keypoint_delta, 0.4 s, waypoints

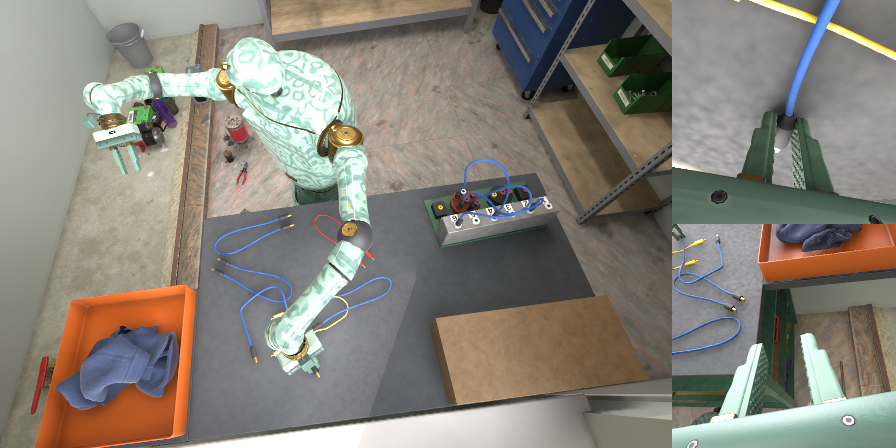R -673 775 602, 23 61 -76, -96 0 -29, 30. L -139 1013 69, 21 94 -28, 82 -1 57, 14. Base. Camera 1028, -6 89 45, 100 7 0

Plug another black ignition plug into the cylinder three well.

R500500500 L501486500488499491511499508 B500500500
